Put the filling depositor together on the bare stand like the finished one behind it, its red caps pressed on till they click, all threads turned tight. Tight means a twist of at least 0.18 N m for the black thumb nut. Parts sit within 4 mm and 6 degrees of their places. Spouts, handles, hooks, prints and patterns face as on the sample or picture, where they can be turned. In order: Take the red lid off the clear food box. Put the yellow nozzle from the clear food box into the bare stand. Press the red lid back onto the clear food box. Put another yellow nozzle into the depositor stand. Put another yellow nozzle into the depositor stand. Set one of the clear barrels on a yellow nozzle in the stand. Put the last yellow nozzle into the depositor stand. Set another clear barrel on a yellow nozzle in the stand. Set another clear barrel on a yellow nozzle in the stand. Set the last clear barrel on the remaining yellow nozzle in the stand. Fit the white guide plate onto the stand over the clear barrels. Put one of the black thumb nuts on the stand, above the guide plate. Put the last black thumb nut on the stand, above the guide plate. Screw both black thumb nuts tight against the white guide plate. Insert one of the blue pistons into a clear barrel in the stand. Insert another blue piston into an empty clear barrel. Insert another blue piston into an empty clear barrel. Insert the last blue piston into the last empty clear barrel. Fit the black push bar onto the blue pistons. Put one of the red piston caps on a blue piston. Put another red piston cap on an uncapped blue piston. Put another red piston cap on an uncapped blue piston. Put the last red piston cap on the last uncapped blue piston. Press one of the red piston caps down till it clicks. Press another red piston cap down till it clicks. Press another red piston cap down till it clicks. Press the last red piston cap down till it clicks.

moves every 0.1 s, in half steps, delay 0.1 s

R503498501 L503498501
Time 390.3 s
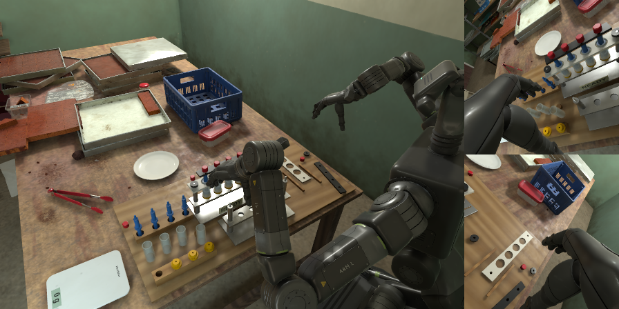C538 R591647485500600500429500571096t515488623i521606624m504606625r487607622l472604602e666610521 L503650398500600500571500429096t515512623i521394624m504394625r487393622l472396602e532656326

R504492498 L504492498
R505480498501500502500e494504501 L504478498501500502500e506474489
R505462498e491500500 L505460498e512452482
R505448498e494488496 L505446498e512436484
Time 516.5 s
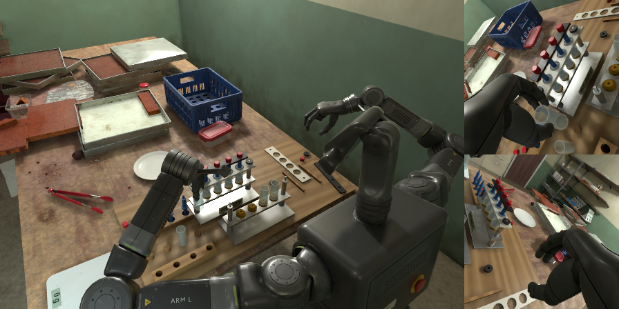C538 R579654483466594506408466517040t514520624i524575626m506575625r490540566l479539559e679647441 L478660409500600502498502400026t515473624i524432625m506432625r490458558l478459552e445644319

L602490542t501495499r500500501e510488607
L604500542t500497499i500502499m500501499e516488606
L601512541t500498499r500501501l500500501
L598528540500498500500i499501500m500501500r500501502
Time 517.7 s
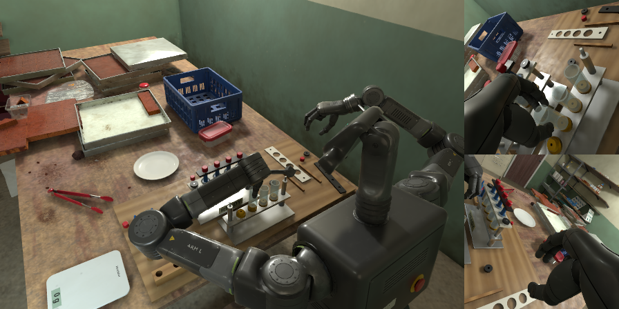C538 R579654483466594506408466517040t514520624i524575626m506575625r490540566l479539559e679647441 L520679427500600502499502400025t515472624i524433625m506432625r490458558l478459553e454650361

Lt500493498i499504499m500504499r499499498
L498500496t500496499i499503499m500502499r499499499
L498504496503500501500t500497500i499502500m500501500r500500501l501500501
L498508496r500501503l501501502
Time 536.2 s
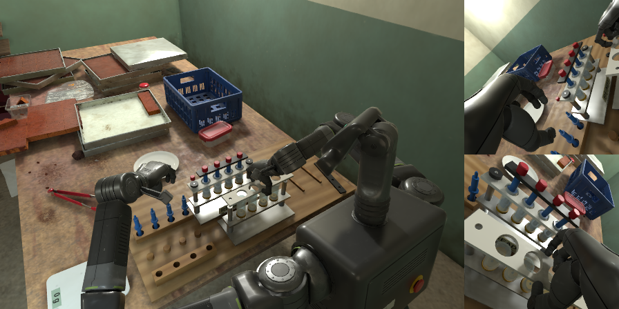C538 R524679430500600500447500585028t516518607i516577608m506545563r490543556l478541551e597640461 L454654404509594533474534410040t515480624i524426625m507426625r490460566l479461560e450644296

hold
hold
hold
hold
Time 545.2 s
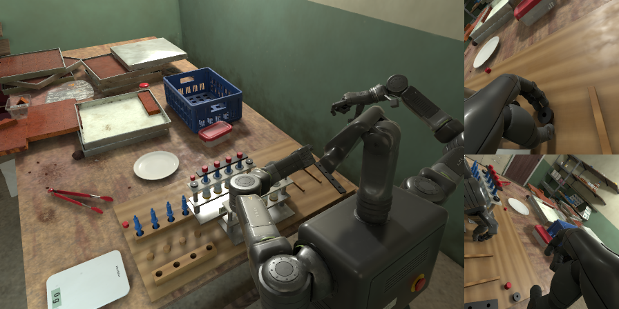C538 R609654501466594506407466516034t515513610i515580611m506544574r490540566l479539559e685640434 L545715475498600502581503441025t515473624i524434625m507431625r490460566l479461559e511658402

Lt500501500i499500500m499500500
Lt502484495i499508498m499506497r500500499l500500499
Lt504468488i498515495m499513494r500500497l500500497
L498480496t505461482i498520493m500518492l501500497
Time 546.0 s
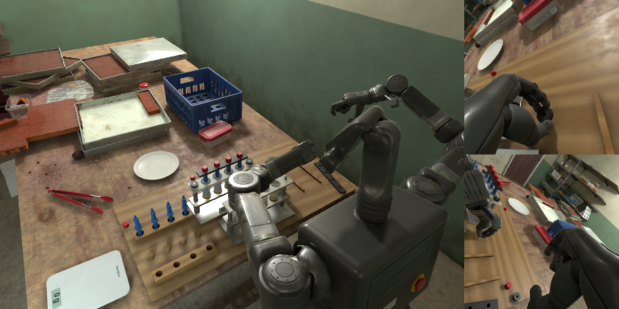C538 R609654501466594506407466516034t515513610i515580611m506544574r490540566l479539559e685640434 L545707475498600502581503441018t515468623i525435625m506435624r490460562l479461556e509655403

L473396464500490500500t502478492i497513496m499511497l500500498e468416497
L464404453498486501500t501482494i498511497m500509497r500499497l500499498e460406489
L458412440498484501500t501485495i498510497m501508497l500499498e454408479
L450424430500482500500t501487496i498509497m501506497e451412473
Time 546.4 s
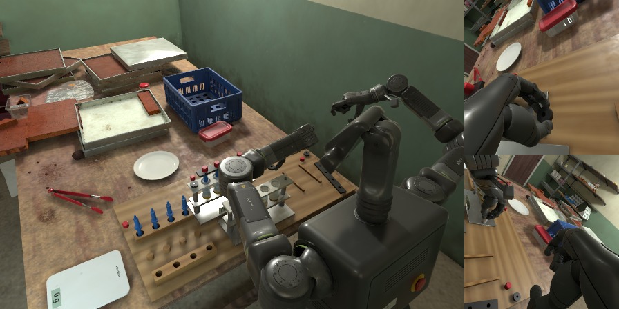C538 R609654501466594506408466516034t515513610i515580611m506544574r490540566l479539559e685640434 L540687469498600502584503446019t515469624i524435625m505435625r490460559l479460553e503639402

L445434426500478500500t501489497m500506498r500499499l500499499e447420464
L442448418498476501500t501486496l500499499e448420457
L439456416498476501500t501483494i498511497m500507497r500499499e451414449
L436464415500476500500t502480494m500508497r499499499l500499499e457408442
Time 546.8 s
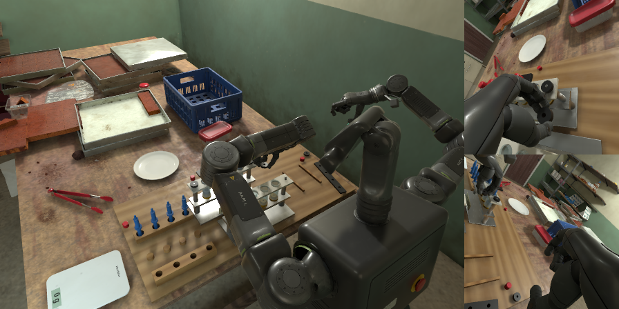C538 R609654501466594506407466516034t515513610i515580611m506544574r490540566l479539559e685640434 L530674455497600502591504459020t515471624i524435625m506435625r490459557l478459552e492623395

L434472411499474498500i498512497m500509497r499499499e462408434
L435480408497474499500t502479493i498513496r500499499e467416431
L433488407497474499500t502480493e464440433
L432494410498474501500t502482494i498511496m500508497r500499500e469444430
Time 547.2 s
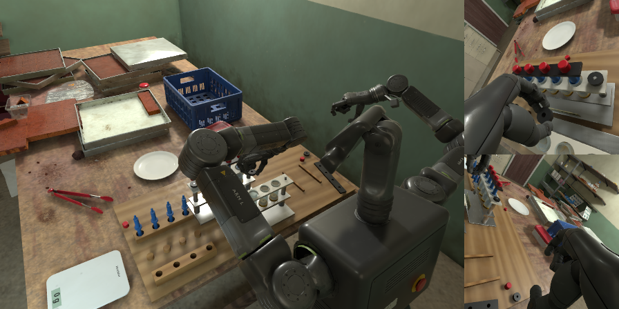C538 R609654501466594506407466516034t515513610i515580611m506544574r490540566l479539559e685640434 L517668438497600502597503474020t515470624i524435625m506435625r490458556l478458551e483605382

L434504409500474500500t502483495i498510497m500507497e477444429
L439518416500476500500t502484495e478462440
L451534430500480500500t501485495i498509497e472492462
L466540454497486499500m500506498
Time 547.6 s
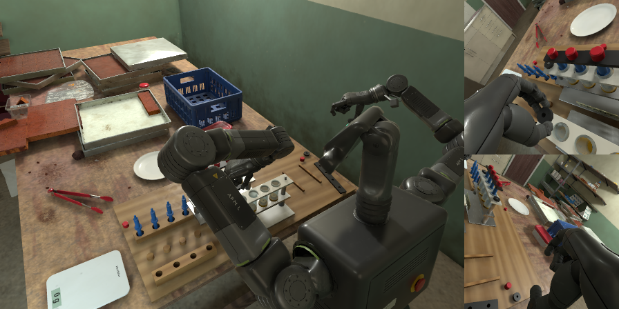C538 R609653501466594506408466516034t515513610i515580611m506544574r490540566l479539559e685640434 L504669420497600502600503491020t515470624i524435625m506435625r490457556l478458551e477595368

L485524480
Lt502482495i499510497m500507498
L501498497t502480494i498512497m500508497
Lt502480493i498512496
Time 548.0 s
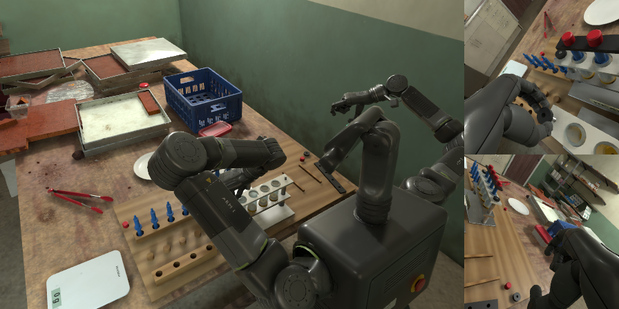C538 R609654501466594506407466516034t515513610i515580611m506544574r490540566l479539559e685640434 L500674415497600500600503497020t514470624i524436625m505435625r490457556l478458551e473596366

Lt502482494
L500504500t502483495i498511497m501507497
L501508502t502484495i498510497
L503510501501500502500
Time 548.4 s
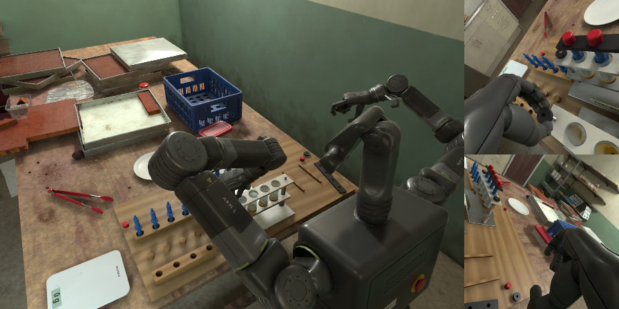C538 R609654501466594506407466516034t515513610i515580611m506544574r490540566l479539559e685640434 L500674415497600500600503497019t515470624i524436625m505435625r490457556l478458551e473597366

L499506498t502485496i498510497m500506498
L498504495
Lt501486496i498509497
L498502496
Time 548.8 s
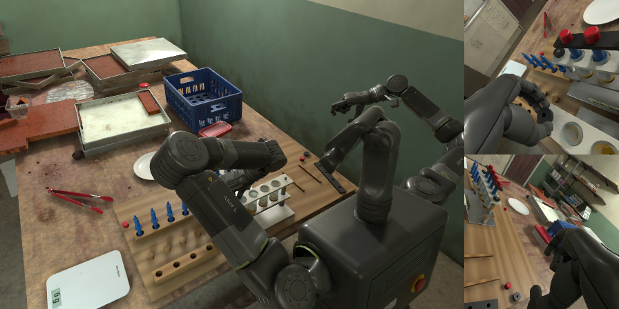C538 R609654501466594506407466516034t515513610i515580611m506544574r490540566l479539559e685640434 L500676415496600500600504497020t515470624i524436625m506435625r490457556l478458551e474597367

L499502498
hold
Lt502485495
hold
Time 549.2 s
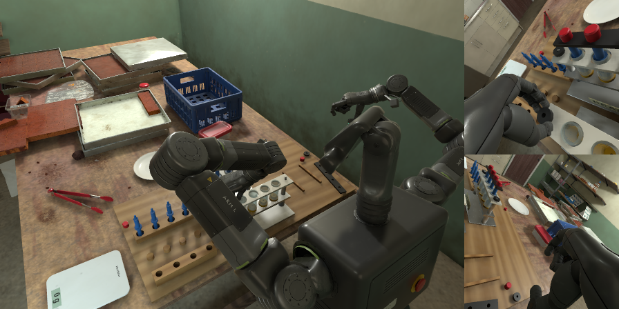C538 R609654501466594506407466516034t515513610i515580611m506544574r490540566l479539559e685640434 L500677415496600500600504497020t514470624i524436625m506435625r490457556l478458551e474598367

hold
L499502498t502483495i498511497m500507498
L501504497t502481494i498512496m500508497
L501506497t502480493
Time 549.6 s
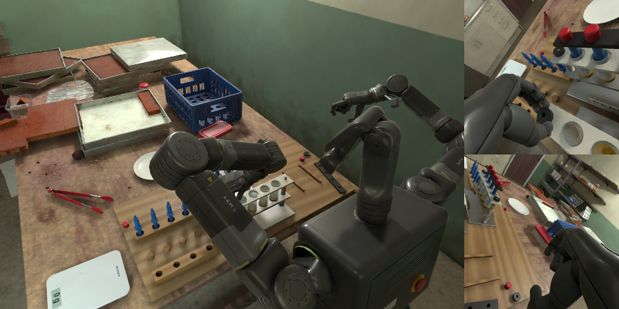C538 R609654501466594506407466516034t515513610i515580611m506544574r490540566l479539559e685640434 L500677415496600500600504497020t515470624i524435625m506435625r490457556l478458551e474598367

L499506498t502481494
hold
hold
hold
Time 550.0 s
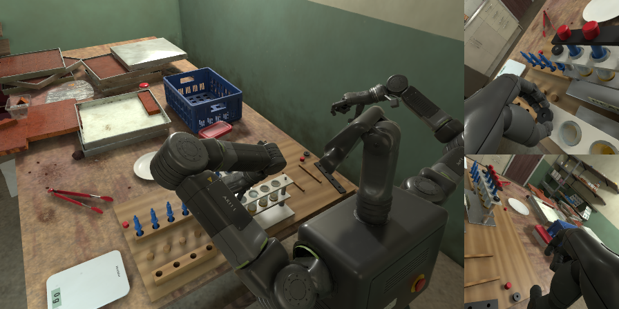C538 R609654501466594506407466516034t515513610i515580611m506544574r490540566l479539559e685640434 L500679415496600500600504497020t515470624i524436625m506435625r490457556l478458551e474599368

hold
hold
L501498497
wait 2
Rt500500501i500501501m500500501
Rt501496507i501507508m500501512
Rt502488512i503516513m499509532
Rt500480512i506521511m499537546
Rt500481506i506513505m501559536
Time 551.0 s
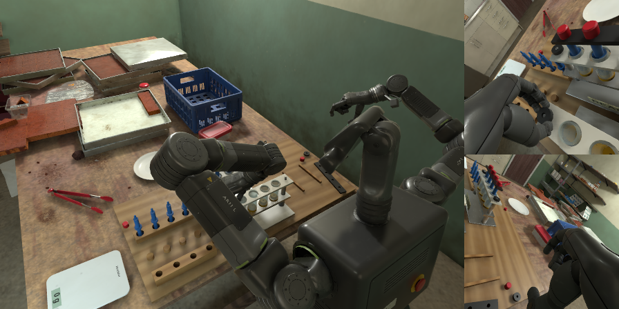C538 R609654501466594506407466516044t516508617i516590620m506544589r490540566l479539559e685640434 L500679415496600500600504497020t515470624i524436625m506435625r490457556l478458551e474599368

Ri506504501m501545517
Rt499494499i503502500m501528502
Rm500511499
hold
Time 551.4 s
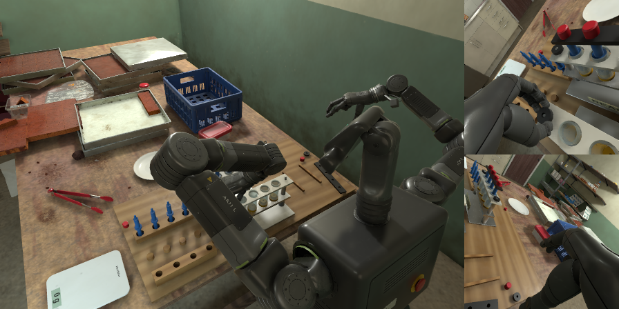C538 R609654501466594506407466516096t515488623i523603625m506602626r490540566l479539559e685640434 L500679415496600500600504497020t515470624i524436625m506435625r490457556l478458551e474599368

R499498498t500505502i500498501m500499500 Lt502483494
R488520512499498494500t500511501i500491501m500492500
R473550532498494486500t500512501i500485501m500487500
R459576546496490482500t500512500m500488500 Lt502482494
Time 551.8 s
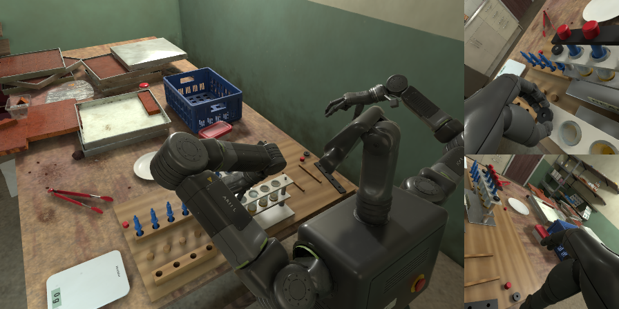C538 R608655502467594506407467516095t515492624i523601626m506603625r490540566l479539559e684640435 L500679415496600500600504497020t515470624i524435625m506435625r490457556l478458551e474599368

R458586549498490481500i500490499m500488500
R460590544499490483500i500489499m500488500 Lt503480494i498513496m500509497
R464592542499490483500t500502498i500488500m500488500e439512549
R465592540499492483500t500508499i500488500m500488500e437512545
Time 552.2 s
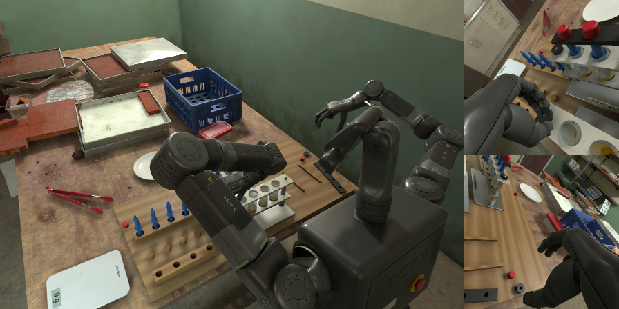C538 R601672511479598502403479510066t515504625i523585625m506586625r490540566l479539559e673642446 L500679415496600500600504497020t515470624i524436625m506435625r490457556l478458551e474599368

R465592540502492484500t500512500i500495500m500495500e435516542 Lt502482494i498512496m500508497
R466596537502492484500t500513500i500496500m500495500 L501498497t502484495
R468596536500492485500t500502500i500499500m500498500 Li498511496m500507497
R472596530501494487500t500499500i500501500m501500500 Lt502485496i497511497
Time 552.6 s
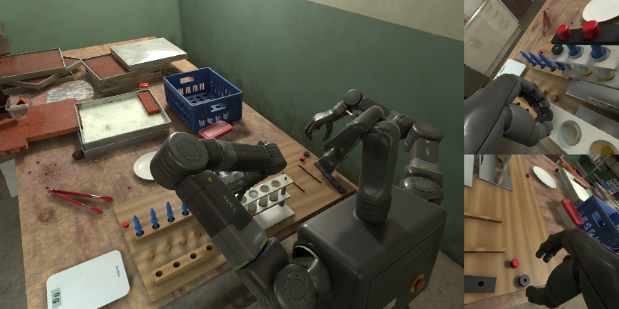C538 R594691520490599500401490504045t515515624i523575625m506576625r490540566l479539559e660646455 L500679415496600500600504497019t515470624i524436625m506435625r490457556l478458551e474599368

R479594522502496490500t500503500i500499500m500499500
R490566513502498495500
R495528504t500505500m500498500
Rt500504500i500498500m500497500
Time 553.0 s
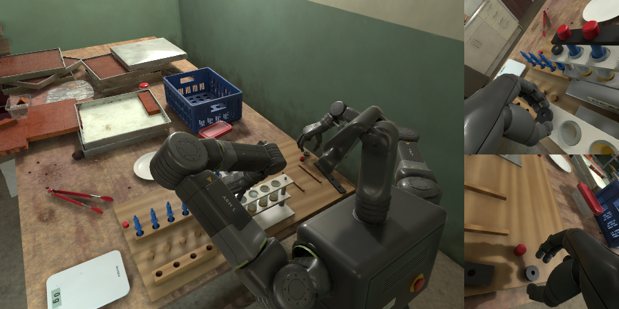C538 R590710525497600499400497500040t515518624i523573625m506574625r490540566l479539559e648653459 L500679415496600500600504497020t515470624i524435625m506435625r490457556l478458551e474599368

Rt500499500i500501500m501500500
R501496497t499500500i500501500m500501500 Lt502487496i498511497m501507498
R501502497t499500500i500501500m500501500 Lm501506498
R501514497t500501500
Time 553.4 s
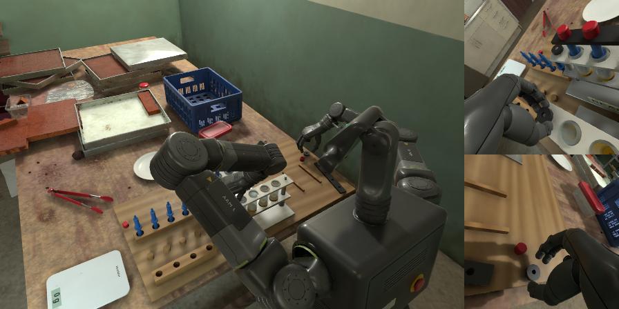C538 R590710525497600500400497500038t515520624i523573625m507573625r490540566l479539559e648653459 L501679415496600501600504497020t515470624i524435626m506435625r490457556l478458551e474599368

R499524498t500503500i500497500m500496500 Lt502488497
R499522498t500509500i500491500m500491500
R501512497t500504500i500491500m500495500 Li499510497
R501502497t500504500i500496500m500495500 Lm500506498
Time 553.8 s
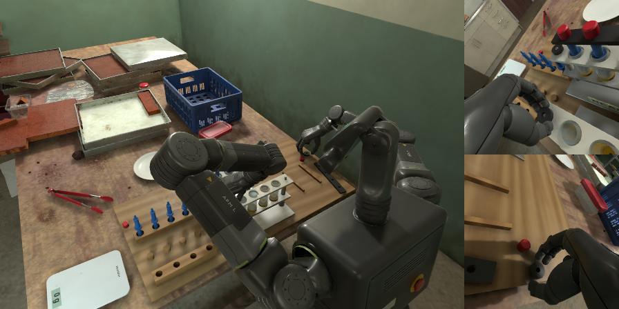C538 R590715525497600500400497500031t515524624i523570625m506569625r490540566l479539559e647655459 L500679415496600500600504497020t515470624i524435626m506434625r490457556l478458551e474599368

Rt500504500i500497500m500497500 Lt501489497
hold
Rt501510498i500495499m500495498 Lt501490497m500505498
Rt503525491i499488496m499488495r500500497l500500498 Li498509497
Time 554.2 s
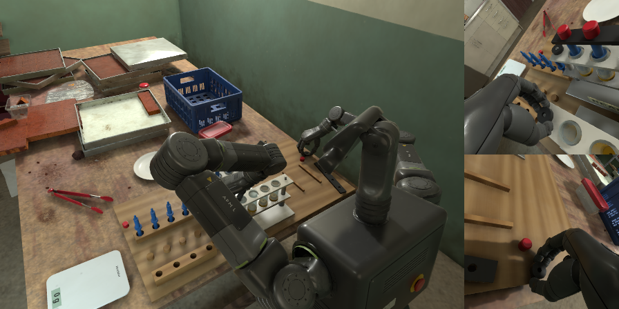C538 R590715525497600500400497500023t515527625i523565625m506565626r490540566l479539559e647655459 L500679415496600500600504497020t515470624i525435626m506434625r490457556l478458551e474599368

R495480489502492499500t504532487i498485495m499485493e501486502
R487452475500484500500t503527490i498489496m499488495r500500497l501500497e505474502 Lt501489497m500506498
R478436460501472502500t503525491m500487495r500500497 Lt502487496i498511497m500507498
R475440448500464500500t502521493i498490497m500489496l501501498 Lt502485495m500508497
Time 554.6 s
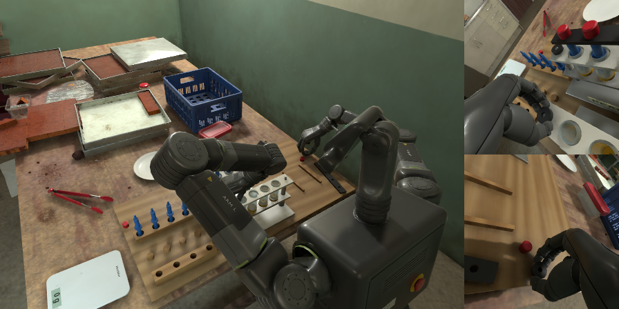C538 R590712524497600500400497495019t515530624i524563625m506564625r490540563l479539557e648653459 L501679415496600500600504497020t515470624i524435625m506434625r490457556l478458551e474599368

R471450445500460500500t502518494i499491497m500490496r500500497l500500498 Li497512496
R470456443500458500500t502516495i499492498m500491497l500500498
R470460443500458500500t501513496i499493498m500492497r500501497l500500498 Lt502486496
R472462440500458500500t501513497i499494499l500501498 Lt502484495
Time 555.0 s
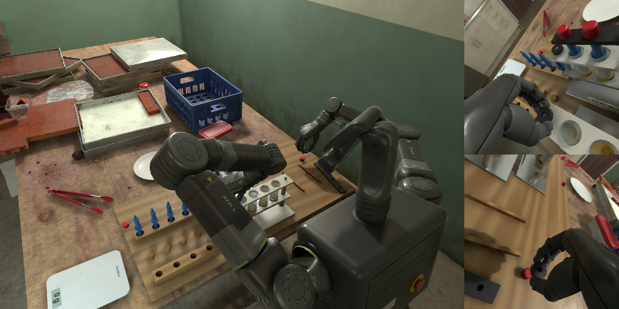C538 R584702513497600500405497470020t515529624i524563625m506564625r490540560l479540554e649649460 L500679415496600500600504497020t515470624i524435625m506435625r490457556l478458551e474599368

R470462443498458501500t501512497m500493497r500501498l500501498 Lt502483495m500508497
R470462443498458501500t501512497r500501498e477484508
R470464443499458498500t501511497i499495498m500494498l500501499
R472466442499460498500t501510498i499496499m499495499r499501499l500501499
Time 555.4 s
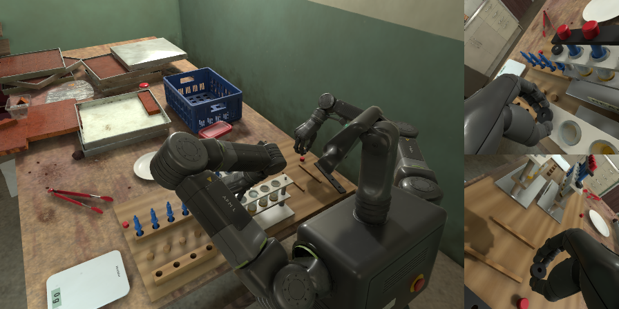C538 R578694501497600499420497440020t515528624i524563625m507564625r490542557l478541552e645646461 L500679415496600500600504497020t515470624i524435625m506435625r490457556l478458551e474598368

R472468440499460498500t501509498r499501499
R470466441498458501500t501510498
R470466443500458500500t500509498m500495498
R470468443500458500500t500508498i499496499m500496498r500501500 Lt502485495
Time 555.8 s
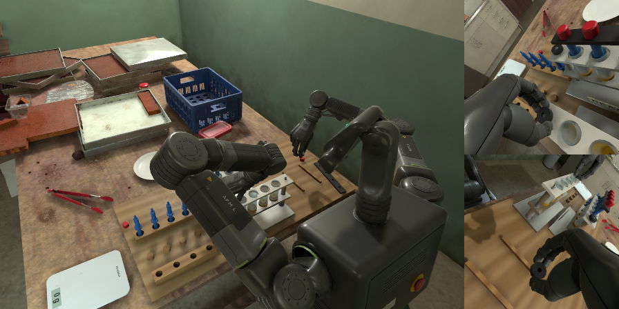C538 R573688491498600498437497422021t515528624i524563626m506564626r490542556l478542551e642645462 L501679415496600500600504497020t515469624i524435625m506435625r490457556l478458551e474598368

R472470442500458500500t500507498i499497499
R472470440498458501500t500506499r500500501l501500501e464486507
R470470441500458500500t500508498e461484506
R470472441499460498500t501511497i500495498m500495498e459486505 Lt503483495i498513496
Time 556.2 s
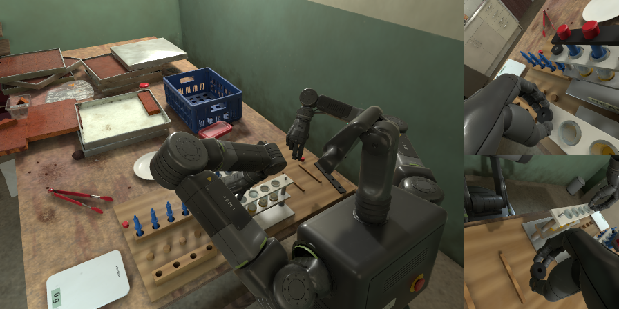C538 R567683480498600497462497408021t515527624i523563625m506564625r490543556l478542551e636643463 L500679415496600500600504497020t515470624i524435625m506435625r490457556l478458551e474598368

R470474443499460498500t501513496m500494498e457490506
R472474442500458500500t501513496i499494498r500501499l500500499e456490504
R472474442500458500500t501516495i499493498m500492497e455490502
R472472442500458500500t502518495i498492498m500490497e452490501
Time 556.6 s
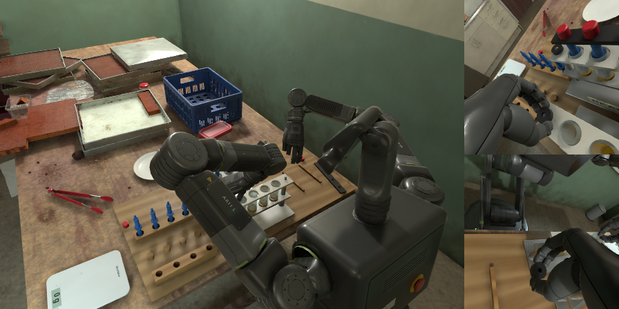C538 R561678469500600497490497401020t515528624i524563625m506564625r490543557l478542552e628640464 L501679415496600500600504497020t515470624i524435625m506435625r490457556l478458551e474599368

R472476442500460500500t502520494i498491497m500490496e452488501
R470478443498460501500t502519494e449476498 Lt502484495i498512496
R470482441500458500500t501517495i499492498e446466496
R470484443499458498500m499491496e448462492
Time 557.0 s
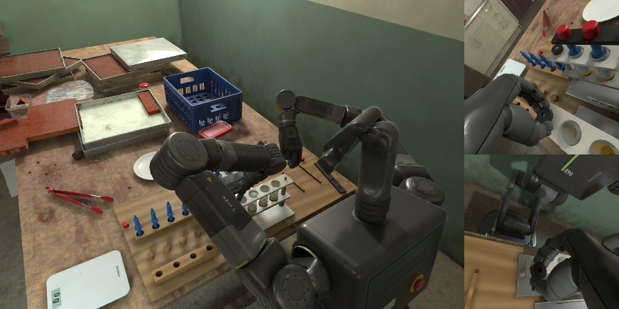C538 R556673458500600497518497402020t515529624i523563625m506564625r490543556l478542551e619637464 L500679415496600500600504497020t515470624i524435625m506435625r490457556l478458551e474599368

R475498448499462498500t501516496m499491497e453474492
R478512455500468500500t501515496i499493498m500492497e458492494
R486516469500478500500t501514496i499494498m500493497
R495508483t501513497m500494498
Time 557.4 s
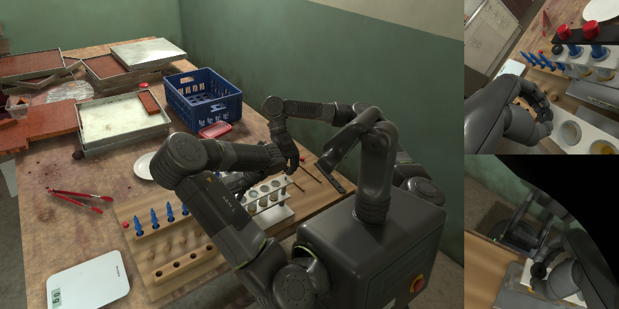C538 R550673448502600498544497410020t515528624i524563625m506564625r490543556l478542551e610632463 L500679415496600500600504497020t515470624i524436625m506435625r490457556l478458551e474599368

R500500496t501512497i499495499
Rt501511497
Ri499496499
Rt500510498m500495498
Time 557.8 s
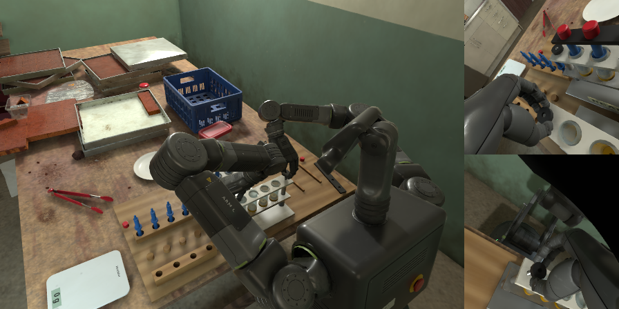C538 R549674446502600498548497412020t515528624i523563625m506564625r490543556l478542551e608632463 L500679415496600500600504497020t515470624i524436625m506435625r490457556l478458551e474599368

Rt500509498
R502498499
Ri500497499
hold
hold
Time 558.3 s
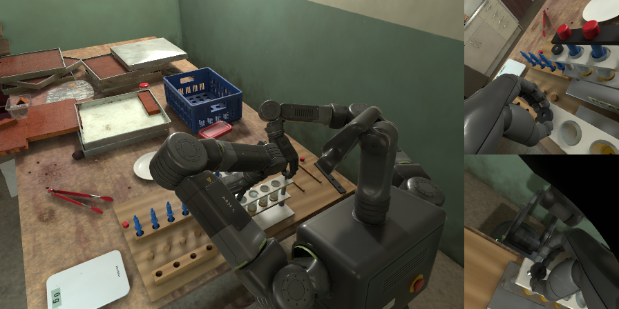C538 R549674446502600497547497412021t515528624i523563625m506564625r490543556l478542551e608632463 L500679415496600500600504497020t515470624i524436625m506435625r490457556l478458551e474599368

R504504498
R506508499
R504508498
R500504496
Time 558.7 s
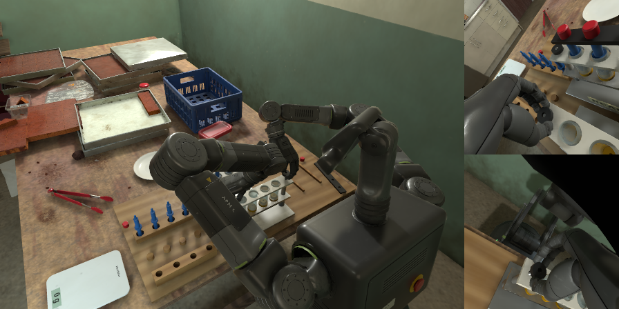C538 R550675446502600497547497412021t515528624i524563625m506564625r490543556l478542551e609633463 L500679415496600500600504497020t515470624i524436625m506435625r490457556l478458551e474599368

R499502494
R500502496
R501502497
R502502499
